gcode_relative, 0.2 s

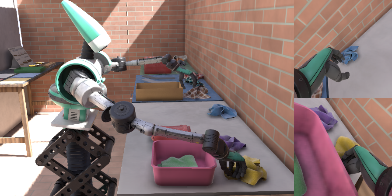R 656 -444 14, 10 8 -99, 81 57 13, 0, tips 12 51 118, 21 50 122, 3 60 124, -12 63 122, -29 68 110. L 611 345 179, 20 -4 -98, -96 18 -20, 45, tips 15 -17 124, 21 -77 125, 4 -77 125, -12 -77 121, -28 -79 110. Base. Camera 349 -1437 600, 0 96 -27, 100 0 -2

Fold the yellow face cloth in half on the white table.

T1 G91 G1 X2.1 Y1.6 Z0.0 A-0.5 B0.6 C-0.3 S33.7
T1 M100 (thumb) -0.3 -1.5 0.0
T1 M100 (index) -1.2 6.9 -1.1
T1 M100 (middle) 0.9 4.5 -1.3
T1 M100 (ring) -0.3 3.7 -0.1
T1 M100 (little) 0.5 1.1 -0.8
T2 G91 G1 X0.0 Y0.0 Z0.0 A0.0 B0.0 C0.0 S44.3
